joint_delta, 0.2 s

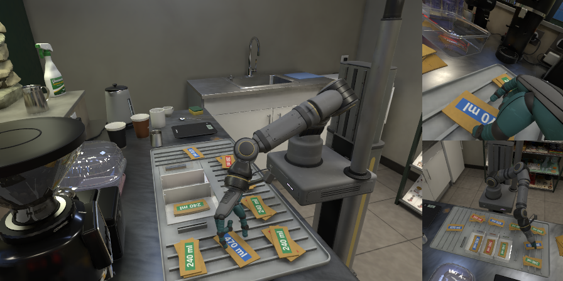R joints 98 -52 116 96 95 42 -35, 478 376 38, -14 38 -91, 94 35 0, 31, tips 13 9 104, 12 69 106, 5 37 62. Torso joints 497. Base. Camera 632 835 509, -20 -89 -40, -97 24 -3

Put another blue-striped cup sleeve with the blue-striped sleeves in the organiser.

R502496503496500500503501t500500500i500501500 B500500500
